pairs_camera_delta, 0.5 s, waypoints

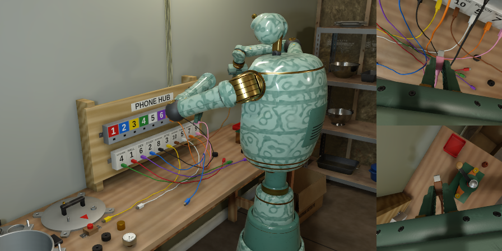R 292 -265 2142, -3 73 68, 100 -4 8, 14. L 46 -27 1766, -21 88 42, 54 -25 80, 14. Base. Camera 818, -2 -95 -32

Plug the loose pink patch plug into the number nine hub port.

R: position x=+0 y=+0 z=+0 rotation rx=-0.1 ry=+0.0 rz=+0.0 grip=-14 | L: position x=-13 y=-40 z=+129 rotation rx=+9.7 ry=+2.6 rz=+13.7 grip=-14 | base forward=+0 left=+0 turn_left=+0.0
